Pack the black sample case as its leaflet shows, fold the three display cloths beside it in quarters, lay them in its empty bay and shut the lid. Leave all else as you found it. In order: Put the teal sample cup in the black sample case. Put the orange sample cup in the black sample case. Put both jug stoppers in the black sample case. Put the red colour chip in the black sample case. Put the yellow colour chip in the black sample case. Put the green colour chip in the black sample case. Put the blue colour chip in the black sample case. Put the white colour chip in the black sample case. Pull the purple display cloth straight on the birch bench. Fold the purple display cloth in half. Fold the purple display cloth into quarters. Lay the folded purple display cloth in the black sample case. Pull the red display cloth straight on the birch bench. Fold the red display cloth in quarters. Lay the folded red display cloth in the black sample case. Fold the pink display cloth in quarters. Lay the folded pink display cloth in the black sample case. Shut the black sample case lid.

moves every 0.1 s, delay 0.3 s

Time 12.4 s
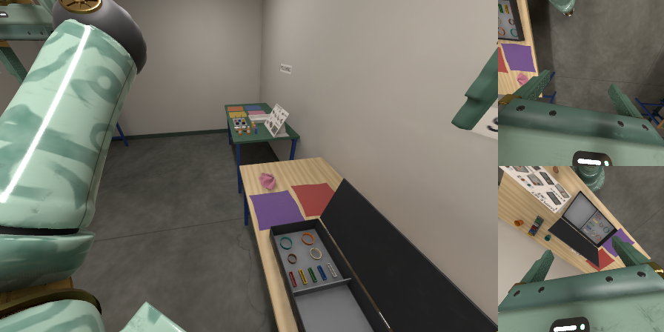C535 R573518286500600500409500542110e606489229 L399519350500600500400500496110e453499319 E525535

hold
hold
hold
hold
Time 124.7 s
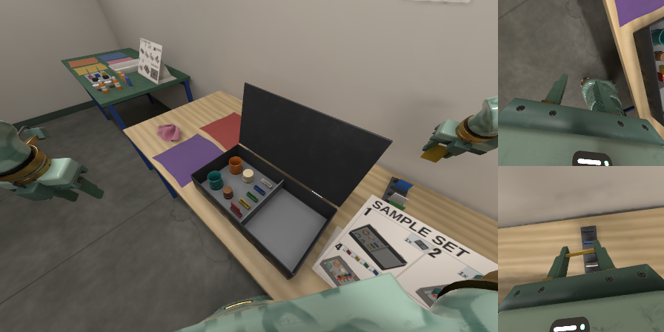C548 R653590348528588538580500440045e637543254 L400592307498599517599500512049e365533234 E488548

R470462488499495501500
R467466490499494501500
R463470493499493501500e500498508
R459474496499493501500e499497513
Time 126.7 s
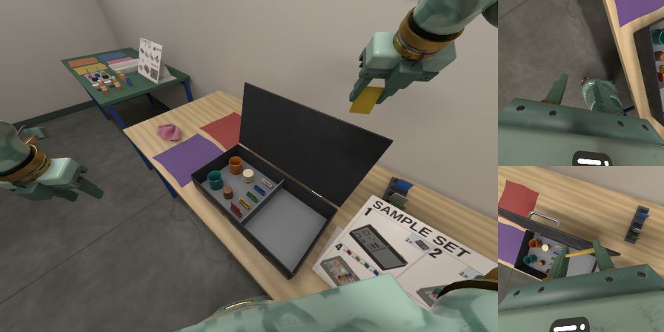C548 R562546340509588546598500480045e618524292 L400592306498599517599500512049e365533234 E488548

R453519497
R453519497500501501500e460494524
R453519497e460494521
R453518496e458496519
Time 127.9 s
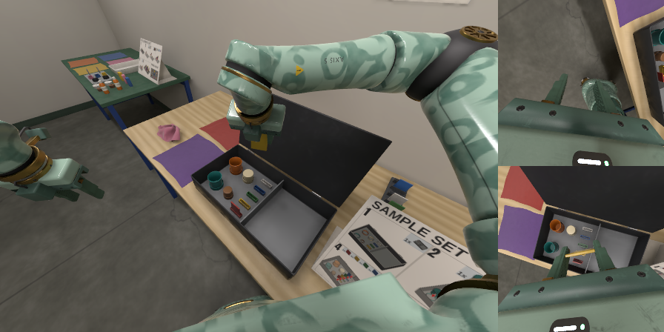C548 R506575338514588545595500470045e569524319 L400592306498599517599500512049e365533234 E488548

R495550498500514500500e477523503
R494547499500513501500e478522501
R495546497500512501500e479522500
R495544496501511501500e480525499
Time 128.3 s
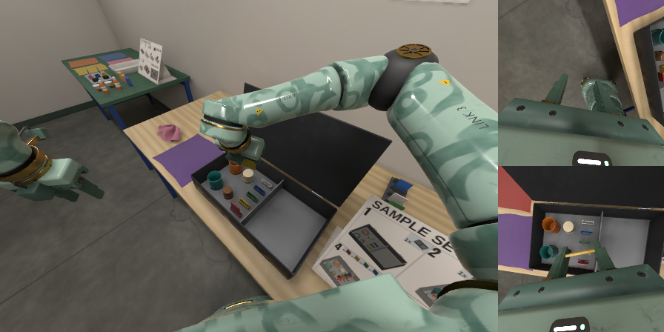C548 R501595337524588541587500451045e557531320 L400592306498599517599500512049e365533234 E488548

R496541497501509501500
R497539497500507500500
R498535497500505500500e488520497
R498529497500503501500e490514497
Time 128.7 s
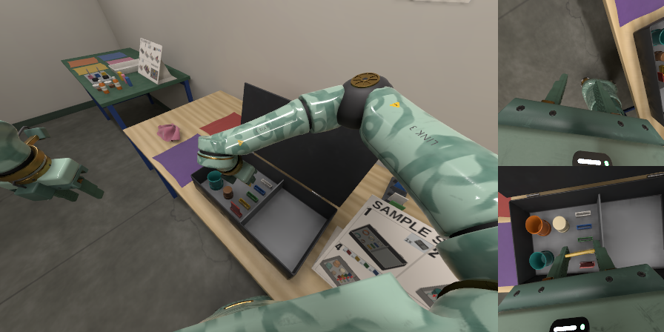C548 R499615336530588536577500436045e549542320 L400592307498599517599500512049e365533234 E488548

R499522497
R500516498500501500500
R500511499
R500506500
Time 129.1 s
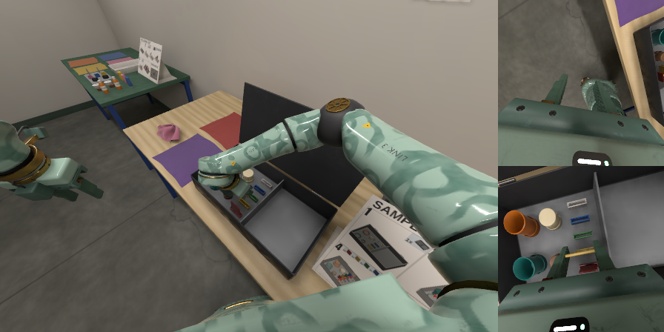C548 R498629335532588534572500431045e545550318 L400592306498599517599500512049e365533234 E488548

R500502500
hold
hold
R500501499
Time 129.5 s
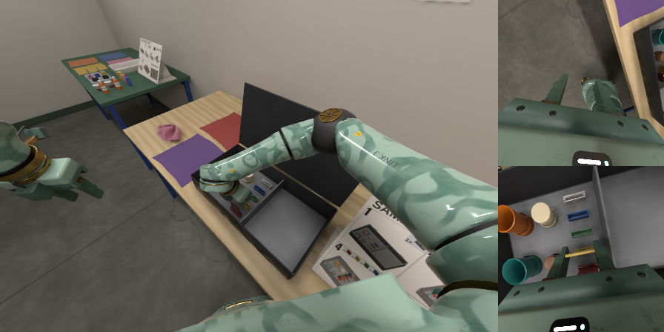C548 R498634335533588534572500430045e544552318 L400592306498599517599500512049e365533234 E488548

R500503499
R501504499
R501504498
R501505498
R501505499
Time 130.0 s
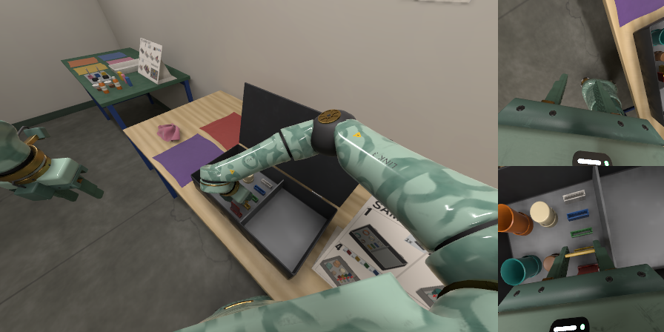C548 R498635335533588533572500430045e544553318 L400592306498599517599500512049e365533234 E488548

R500505499
R500505499
R500505499
R501505499
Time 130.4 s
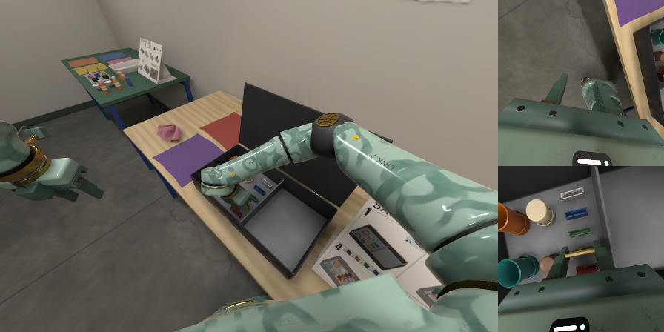C548 R498637334533588533571500430045e543555317 L400592306498599517599500512049e365533234 E488548

R501505500
R500505500
R500505499
R500505499
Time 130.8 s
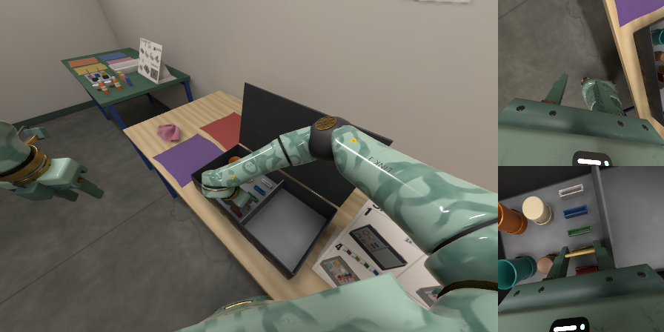C548 R498640334533588534572500430045e543556317 L400592306498599517599500512049e365533234 E488548

R500505499
R500505500
R500505500
R500505500
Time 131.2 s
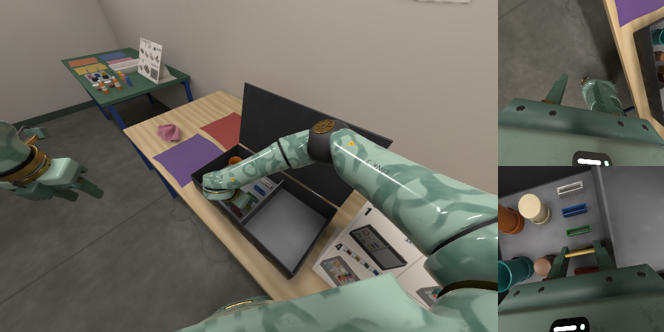C548 R498642334533588533571500430045e543558317 L400592306498599517599500512049e365533234 E488548

R500505499
R500505499
R500504500
R500500500
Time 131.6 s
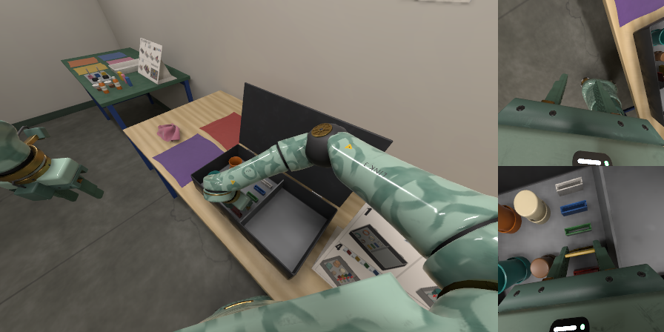C548 R498644334533588533571500430045e542560316 L400592306498599517599500512049e365533234 E488548

hold
hold
hold
hold
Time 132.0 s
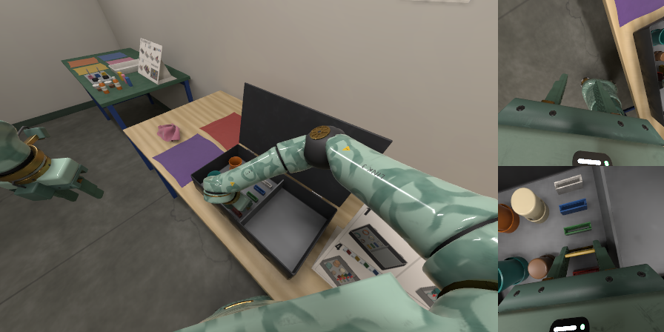C548 R498645334533588534571500430045e542560316 L400592307498599517599500512049e365533234 E488548

hold
R500500500500500500514
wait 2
R501499500
hold
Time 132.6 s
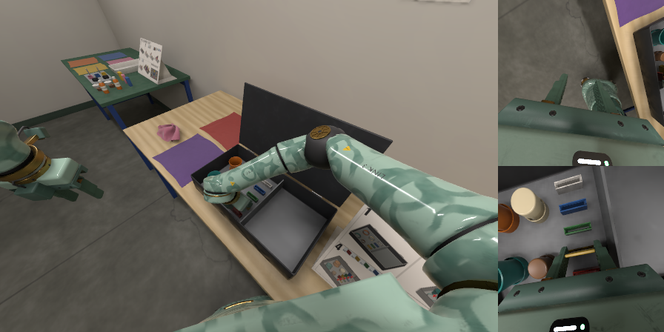C548 R498645334533588533571500430059e542560316 L400592306498599517599500512049e365533234 E488548

hold
R500497499
R500495499
R500491499
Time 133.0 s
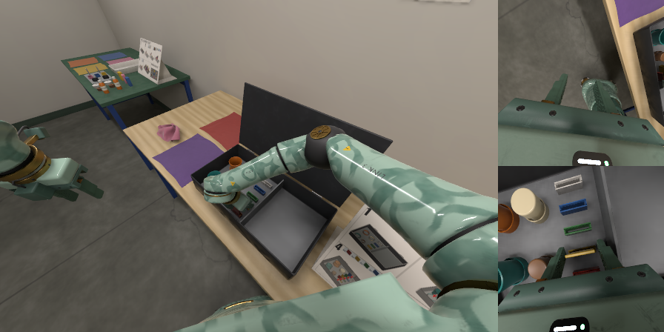C548 R498645334533588533572500430059e542560316 L400592306498599517599500512049e365533234 E488548

R500486499
R500480500500499501500
R500475500499499501500
R501470501497499502500
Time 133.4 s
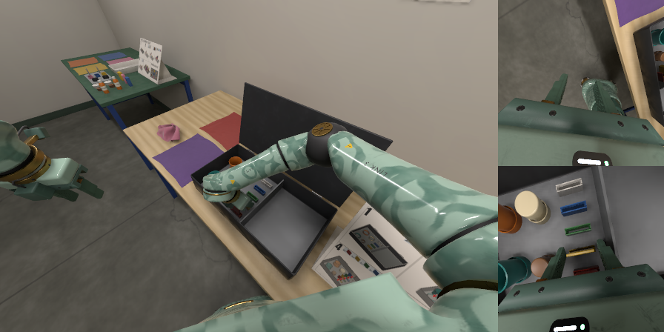C548 R498641334533588534572500430059e543558317 L400592306498599517599500512049e365533234 E488548

R502465501496498503500
R502460501495496504500
R503456501495494505500
R504453502495492504500
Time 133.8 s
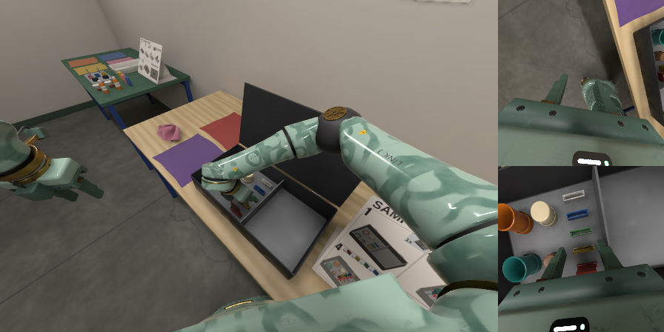C548 R498629334529590531573500432059e548549319 L400592306498599517599500512049e365533234 E488548

R505452502495491503500
R505451501495489502500
R506450501497487502500
R507450501499486501500
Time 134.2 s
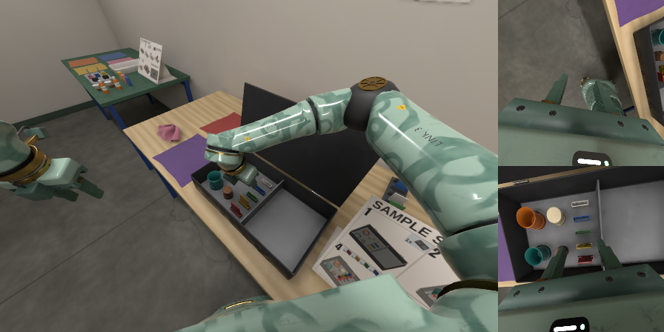C548 R500609335519594528581501441059e558536321 L400592306498599517599500512049e365533234 E488548

R509451501499486500500
R513454501499487499500
R517457502500489499500
R523462502500491500500
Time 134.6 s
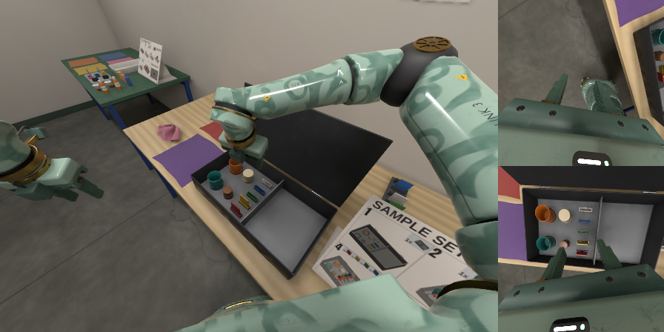C548 R503587335512595528591501459059e567522318 L400592307498599517599500512049e365533234 E488548

R529467502500493500500
R536473502500495500500
R541477502500497500500
R545480503500498499500
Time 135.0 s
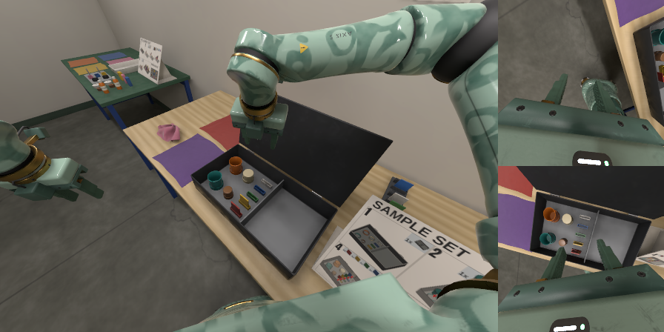C548 R512571336508595530596501473059e580513313 L400592306498599517599500512049e365533234 E488548

R547481503
R548482503
R548482502499499500500
R548482502
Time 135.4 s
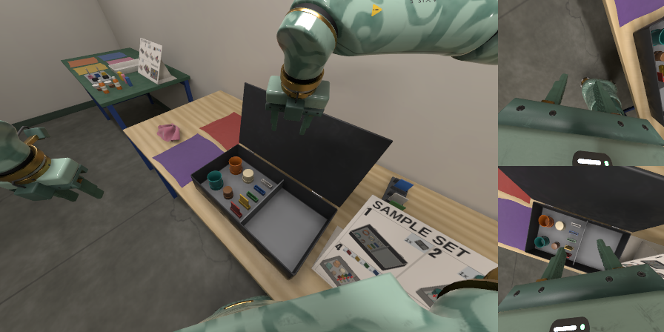C548 R531561337506595531597501477059e598510304 L400592306498599517599500512049e365533234 E488548

R548482503
R548484503500500499500
R548487502
R549492501500502499500
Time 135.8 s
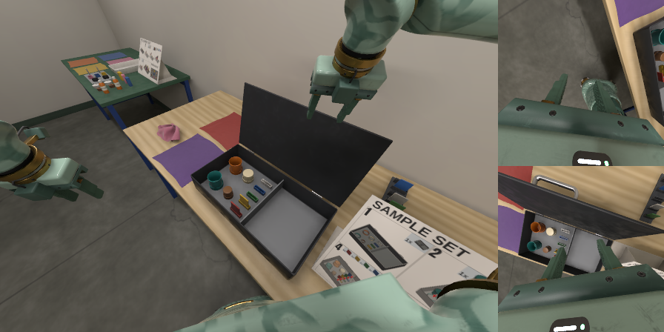C548 R551554338505595530598502478059e613512292 L400592307498599517599500512049e365533234 E488548

R549496501500504499500
R549503500500505499500
R549508498500506499500
R549512497500507499500
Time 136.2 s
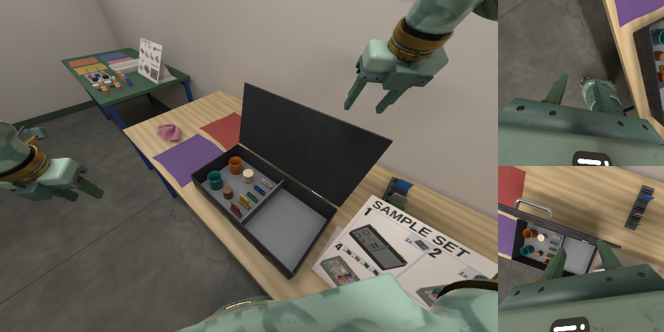C548 R572550339506595531597502477059e624518281 L400592307498599517599500512049e365533234 E488548

R550516497499507499500
R550518497499508499500
R549518497500508499500
R549517497500508498500
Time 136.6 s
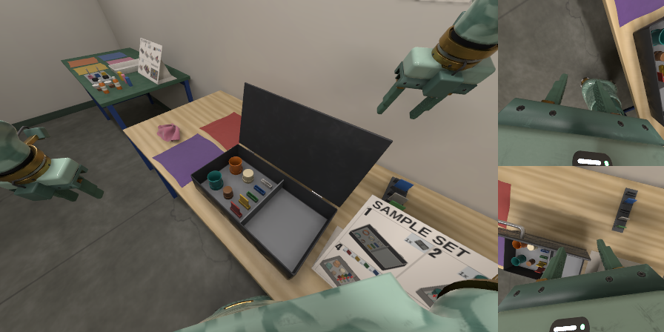C548 R593555338508595530595502469059e632529271 L400592307498599517599500512049e365533234 E488548

R549517497500508498500
R547519496500508499500
R545522495500509499500
R540526494499509499500
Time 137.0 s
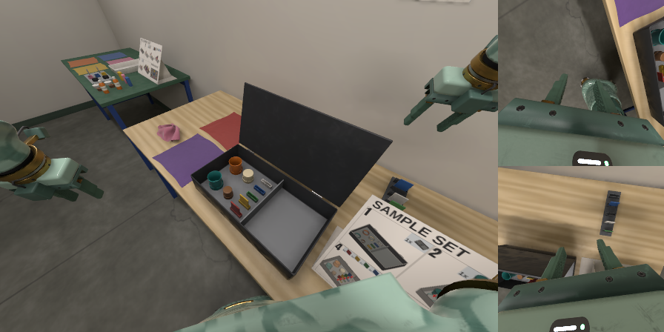C548 R613562336512595529591501459059e636540262 L400592306498599517599500512049e365533234 E488548

R534530492499509499500
R526535490500509499500
R519539489501510499500e501513479
R513543488500510499500e501508479
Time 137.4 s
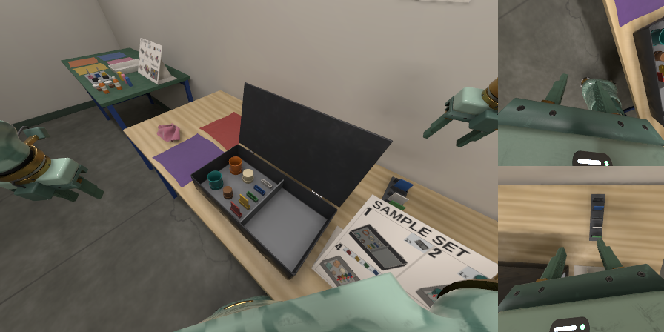C548 R630573334515595526585501448059e637548254 L400592306498599517599500512049e365533234 E488548

R509544488500509500500e501505480
R506544489500507500500e500505484
R505542490500506500500e500501489
R503537493500505500500e501494493
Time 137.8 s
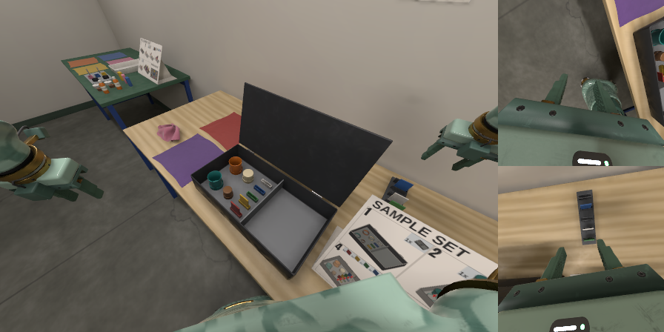C548 R637591329519595524577501436059e637552246 L400592306498599517599500512049e365533234 E488548

R502533494500503500500e501493497
R501525497e501493499
R500518499e501495500
R500512500501500500500e500498502
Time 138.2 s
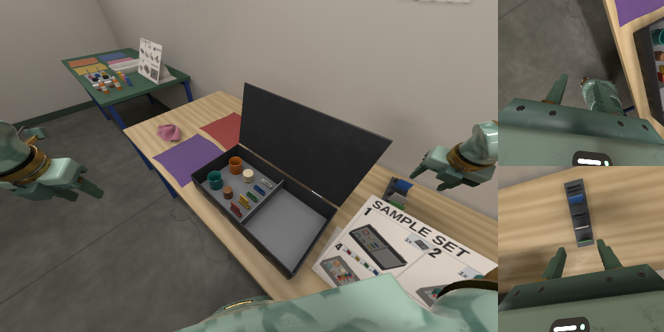C548 R638608326521595522572500431059e637551243 L400592307498599517599500512049e365533234 E488548

R500507500e500499502
R500503499e500498502
hold
hold
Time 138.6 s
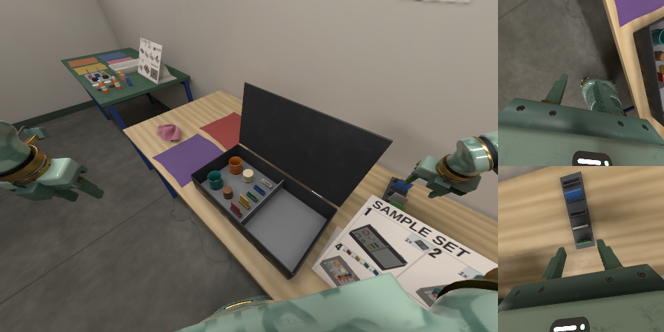C548 R638615326521595523572501431059e638549243 L400592307498599517599500512049e365533234 E488548

hold
R500503499
R500508499
R500515500
R500522500e500495510
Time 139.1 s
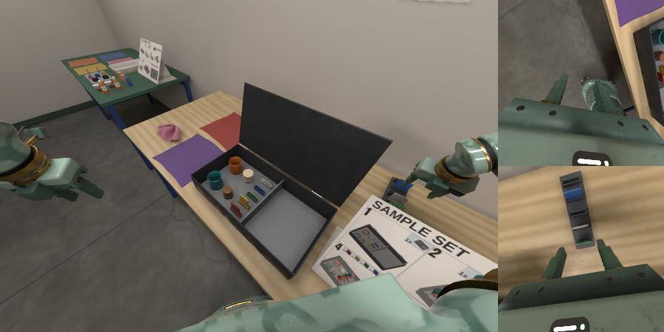C548 R638615326521595523572501431059e638549243 L400592307498599517599500512049e365533234 E488548

R501528500e501489514
R500532499500500500500e500489516
R500532499e499493519
R500528500e499493520
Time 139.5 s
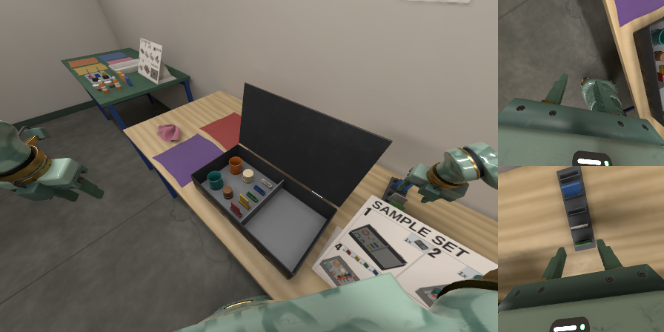C548 R638625326521595522572500431059e638546247 L400592307498599517599500512049e365533234 E488548

R500525499500500500500
R500522499
R500517500
R500513499
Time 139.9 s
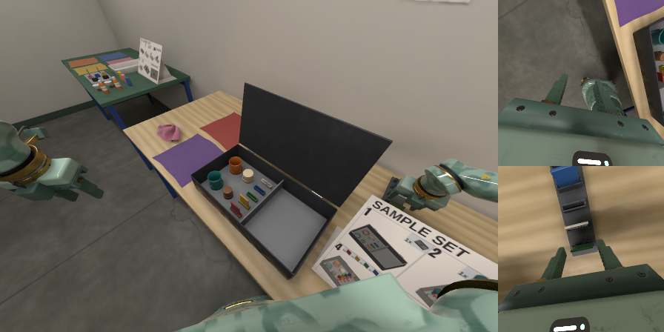C548 R638638326521595522572500430059e637544255 L400592306498599517599500512049e365533234 E488548

R500509499
R499505500
R500502500
hold
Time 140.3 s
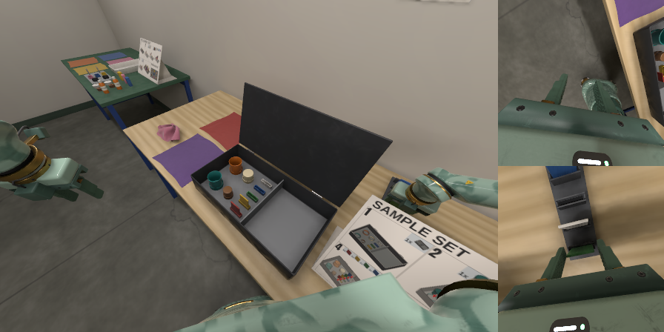C548 R638644326521595522572500430059e636544260 L400592306498599517599500512049e365533234 E488548

hold
hold
R500499499500500500494
hold
R500500500500500500494
